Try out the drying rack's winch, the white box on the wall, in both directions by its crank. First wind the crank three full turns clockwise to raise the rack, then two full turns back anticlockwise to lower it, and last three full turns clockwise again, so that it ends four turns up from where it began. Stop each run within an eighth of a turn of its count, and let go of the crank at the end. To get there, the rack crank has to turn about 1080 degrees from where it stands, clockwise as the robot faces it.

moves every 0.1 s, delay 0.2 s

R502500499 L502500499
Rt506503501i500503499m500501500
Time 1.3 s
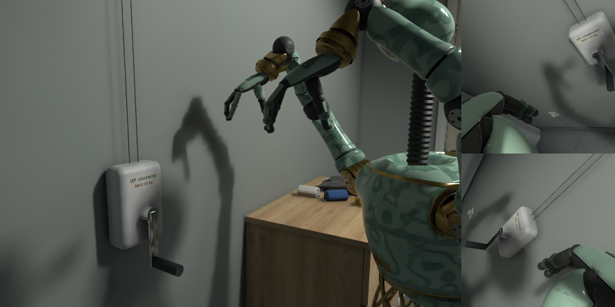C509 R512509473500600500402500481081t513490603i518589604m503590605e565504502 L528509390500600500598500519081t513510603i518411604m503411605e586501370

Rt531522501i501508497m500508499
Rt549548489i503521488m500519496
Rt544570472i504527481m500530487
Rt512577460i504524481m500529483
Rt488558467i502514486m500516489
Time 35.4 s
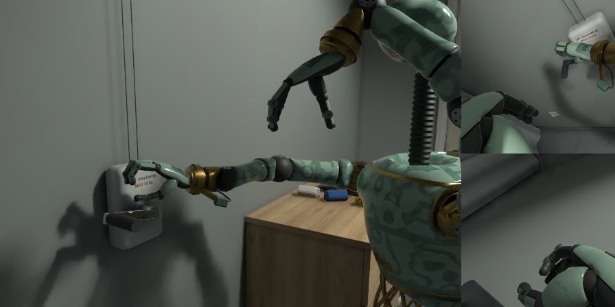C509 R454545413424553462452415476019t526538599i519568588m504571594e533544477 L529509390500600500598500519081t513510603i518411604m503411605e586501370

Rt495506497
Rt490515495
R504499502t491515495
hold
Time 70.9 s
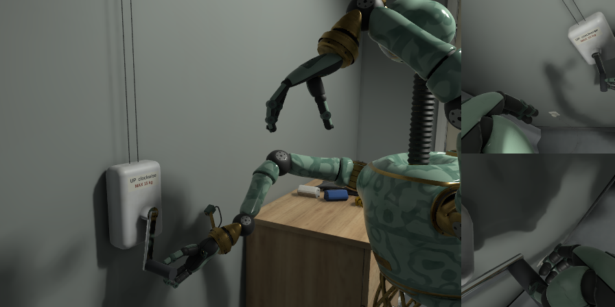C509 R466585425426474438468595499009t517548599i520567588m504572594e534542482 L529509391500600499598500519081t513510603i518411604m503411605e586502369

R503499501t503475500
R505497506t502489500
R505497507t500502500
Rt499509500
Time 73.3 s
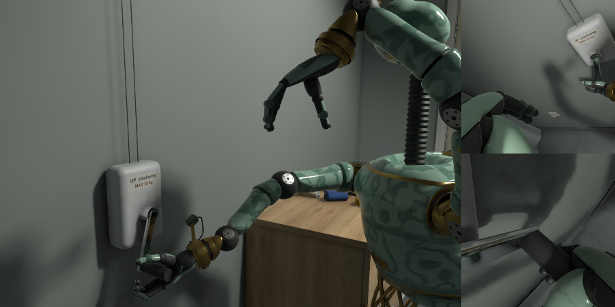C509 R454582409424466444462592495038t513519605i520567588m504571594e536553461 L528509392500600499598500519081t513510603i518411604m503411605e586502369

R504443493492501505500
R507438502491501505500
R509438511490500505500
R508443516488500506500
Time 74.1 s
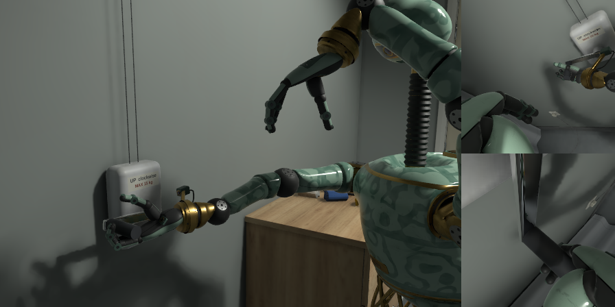C509 R451545399436435459445576465040t513519605i519571587m504572594e537547460 L529509388500600500598500519081t513510603i518411604m503411605e588501369

R520452534490500509500e499485520
R521462532492500508500
R516473524495500506500
R510481516
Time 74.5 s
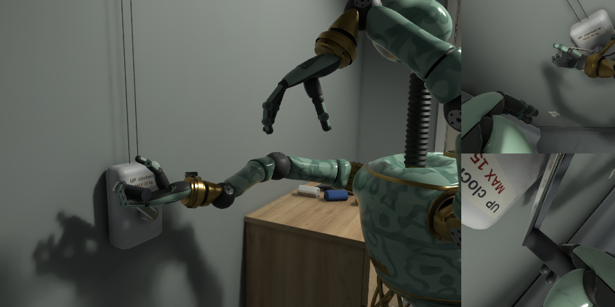C509 R456529410445421474437560451040t513519605i519571587m504572594e534539474 L528509389500600500598500519081t513510603i518411604m503411605e587500370

hold
R507485510
hold
Rt500509500
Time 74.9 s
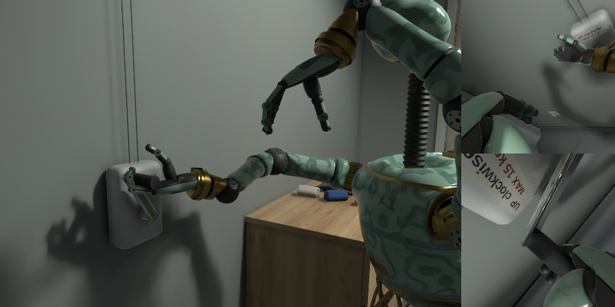C509 R458525413448418477435555448040t513519605i519571587m504572594e534538479 L528509388500600500598500519081t513510603i518411604m503411605e588500370

R506486508t502526495
R506486508t504532490
Rt504528489
Rt503516492
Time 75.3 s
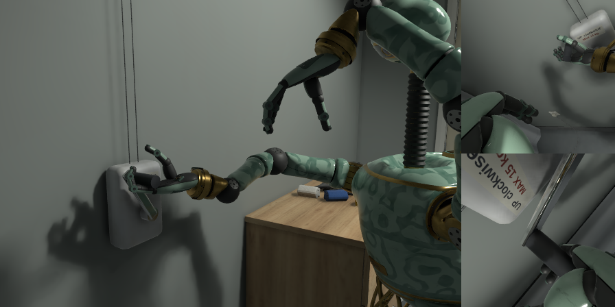C509 R459525414448417478435555448032t513527604i519571587m504572594e534538479 L528509389500600500598500519081t513510603i518411604m503411605e588500370

hold
hold
hold
R506486509
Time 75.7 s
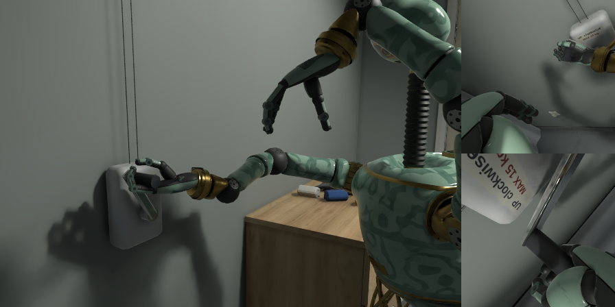C509 R459525414448417478435555448006t517553594i519571587m504572594e534538479 L528509389500600500598500519081t513510603i518411604m503411605e588500370

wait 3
R508484516498501503500
R511482524496502504500
R514481530494504505500
R517480535492504506500
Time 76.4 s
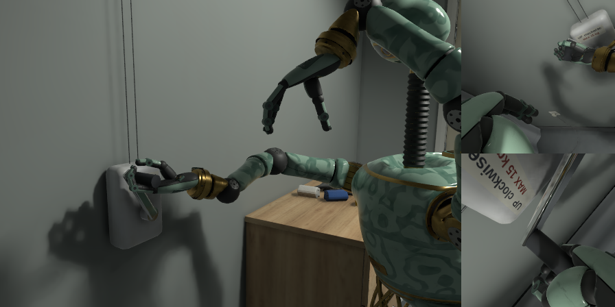C509 R459525415449416479434553447005t517554594i519571587m504572594e534538480 L528509388500600500598500519081t513510603i518411604m503411605e588500370

R520482539492503506500
R524496542494503505500
R526500543496503505500
R526505542497502503500
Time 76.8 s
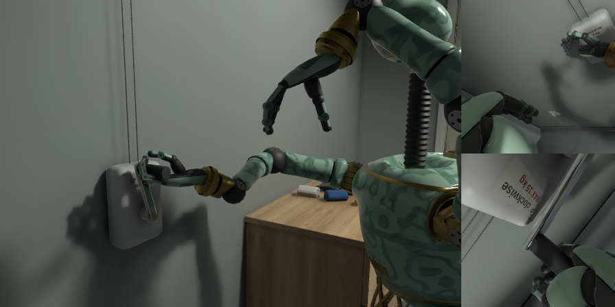C509 R464522424454412491429543444006t517554594i519571587m503573594e535539488 L528509388500600500598500519081t513510603i518411604m503411605e588500370

R524513541500502500500
R522520537504502497500
R518524532507502495500
R514526526510501493500
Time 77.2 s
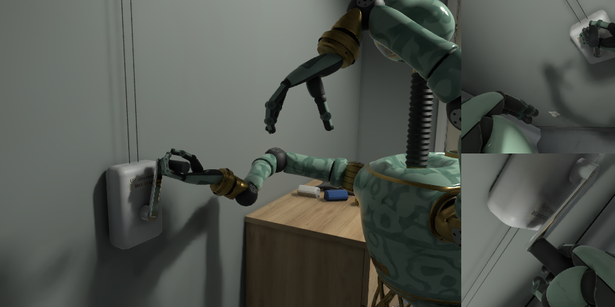C509 R474524439459409498426535442006t517554594i518573588m504572594e538542501 L529509389500600500598500519081t513510603i518411604m503411605e588500371

R510525520513501491500
R507522514515500489500
R501517506517500488500
R497512499518500487500
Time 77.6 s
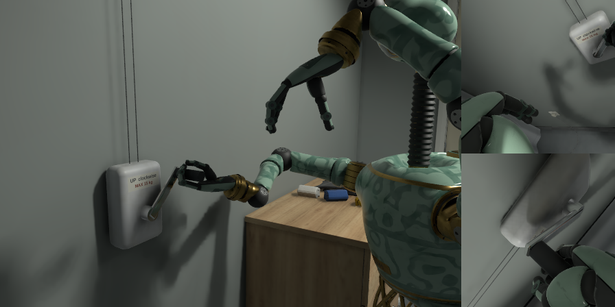C509 R479532447453412488428545447005t517554594i517572590m504571594e543543511 L529509389500600500598500519081t513510603i518411604m503411605e587501371

R494507494518499487500
R491503490518499487500
R491500487517499487500t500501499
R492499485517498488500t500503498
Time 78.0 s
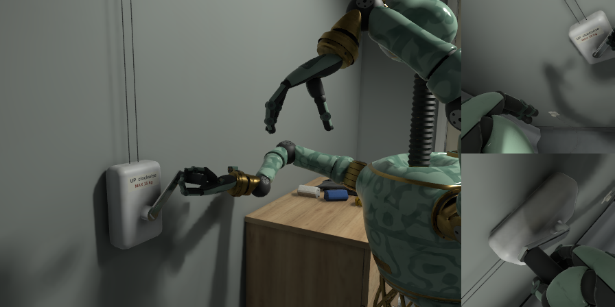C509 R477536445441425468438566459005t517553594i519570590m504571594e545538513 L529509390500600500598500519081t513510603i518411604m503411605e586501371

R495501486516497489500t500504497
R498505492515498489500
R503511501515499489500t500501499 L502500498
R507516510515499489500
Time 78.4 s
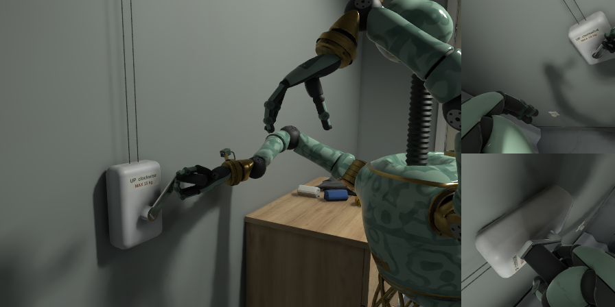C509 R473537440432447450452584476002t517555593i520567588m504571594e547525506 L529509390500600500598500520081t513510603i518411604m503411605e586501369

R510524516515498489500t500501499
R513531522514498489500t501508495
R513537521512499489500t500516490
R509540516510499490500t501524484
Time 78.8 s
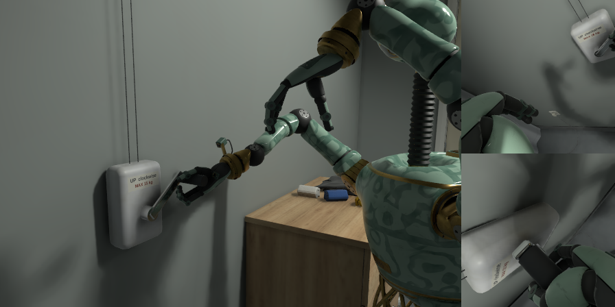C509 R473542440427472438466594497011t517546597i520567588m504571594e553513501 L529509388500600500598500520081t513510603i518411604m503411605e586501369

R504545507508499492500t500524483
R498549498507499493500t501525481
R493551489506500494500t502524479
R490552483504501496500t503523479
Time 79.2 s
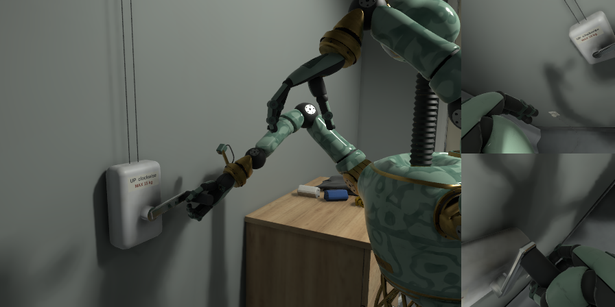C509 R477557445425493434478597514006t517551595i520567588m504571594e553510497 L530509390500600500598500519081t513510603i518411604m503411605e586501370

R488550480502501498500t504519482
R485543476500502501500t504511490e474535473
R480534469496504506500t505503498e477539471
R475526461492505510500t503495503
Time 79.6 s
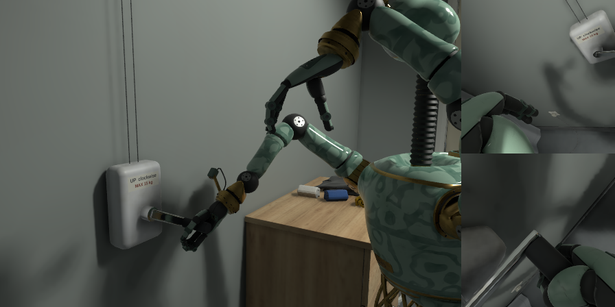C509 R472575438425503434484596523000t516563587i520570588m504571594e543518486 L529509389500600500598500519081t513510603i518411604m503411605e585501370

R471518456489505512500t500488507
R470511453487505512500t497488506
R471501450487504511500t497487506
R474490451488502509500t498487505
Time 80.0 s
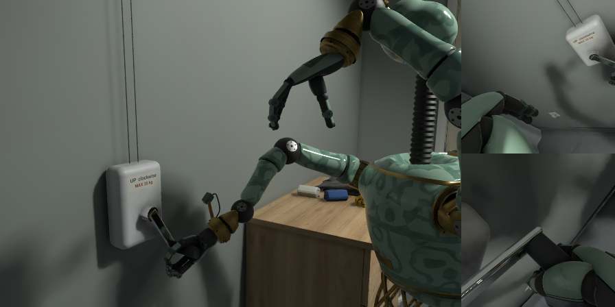C509 R465584428421489439474595516002t522555592i520568588m504571594e536535474 L530508393500600499598501519081t513510603i518411604m503411605e585502370

R481475458488501507500t500486504
R489462468489500505500t502495500
R496449479490500504500t506510493
R501441491490501504500t505518491
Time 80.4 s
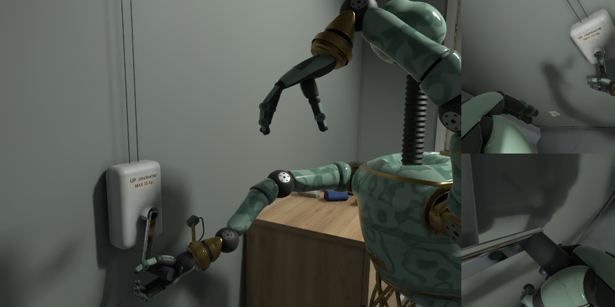C509 R453583410425466444460592498018t521539599i520567588m504571594e536552463 L526509388501600500598499520081t513510603i518411604m503411605e586502367

R504438501490501505500t499515495
R505442507489501505500t495509499
R504447511487501506500
R506449514487500508500t497501501
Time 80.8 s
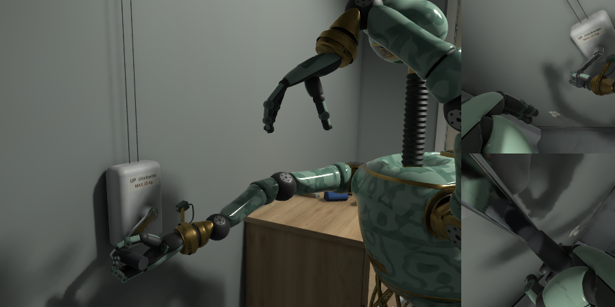C509 R450562400430450449452586481008t525551593i520571587m504571594e537550459 L529508389500600500598500519081t513510603i518411604m503411605e588501369

R511450520486500510500t498500500
R516451527486500511500
R519455532487500510500
R521460534488500509500e497490522
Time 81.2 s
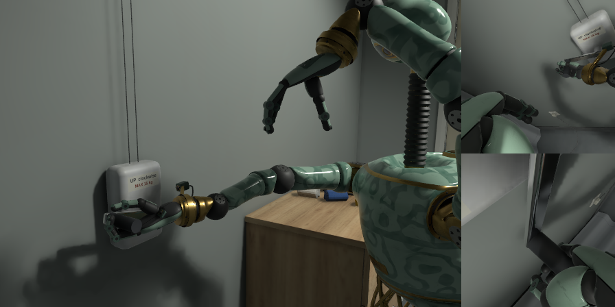C509 R450541402438432461443574463006t520554594i519572587m503572594e535547464 L528509388500600500598500519081t513510603i518411604m503411605e588501369

R522467533490500508500e499493519
R521472529493500507500
R515480521
hold
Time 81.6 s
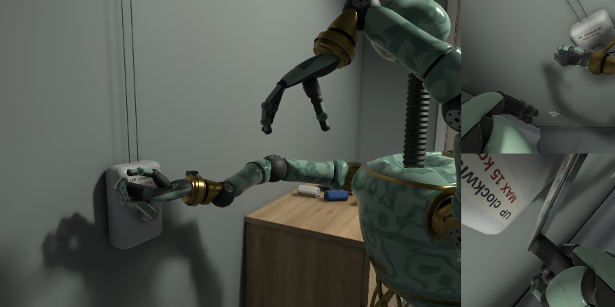C509 R456528413446420474436558450006t519554594i519572587m503573594e533542478 L527509389500600500598500519081t513510603i518411604m503411605e588500370

R508489510500501501500
hold
hold
R510489513498502502500
